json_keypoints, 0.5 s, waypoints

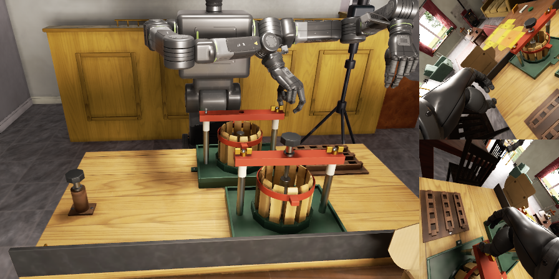R 302 243 249, 0 0 -100, 71 71 0, 43, tips 17 17 124, 24 75 125, 7 76 126, -10 40 66, -22 39 60. L 418 506 370, 0 0 -100, -96 26 0, 19, tips 15 -29 125, 24 -64 126, 7 -64 126, -10 -40 66, -21 -39 60. Base. Camera 1340 -110 674, -88 7 -46, 7 100 0
{"right": {"points": [301.6, 243.7, 369.2, 279.2, 221.1, 249.3, 324.2, 265.9, 249.2], "thumb": [16.9, 17.0, 124.4], "index": [23.5, 75.3, 125.4], "middle": [6.6, 75.6, 125.8], "ring": [-9.6, 39.9, 66.1], "little": [-21.7, 39.3, 59.8]}, "left": {"points": [417.8, 506.3, 490.4, 399.2, 511.3, 370.4, 437.3, 501.0, 370.5], "thumb": [14.5, -29.4, 124.6], "index": [23.7, -63.8, 125.8], "middle": [6.6, -64.0, 125.9], "ring": [-9.6, -39.8, 65.7], "little": [-21.3, -39.0, 59.7]}, "base": [0.0, 0.0, 0.000]}

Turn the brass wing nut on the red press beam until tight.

{"right": {"points": [328.4, 232.0, 368.6, 308.9, 211.7, 248.3, 350.6, 253.3, 248.9], "thumb": [15.5, 22.1, 124.5], "index": [23.5, 75.4, 125.4], "middle": [6.6, 75.7, 125.7], "ring": [-9.7, 40.0, 66.3], "little": [-21.3, 39.2, 59.0]}, "left": {"points": [418.7, 506.1, 490.2, 400.1, 511.2, 370.1, 438.2, 500.8, 370.3], "thumb": [14.6, -29.3, 124.7], "index": [23.7, -63.9, 125.8], "ring": [-9.6, -39.7, 65.7], "little": [-21.1, -39.0, 59.8]}, "base": [-0.8, -0.3, 0.000]}
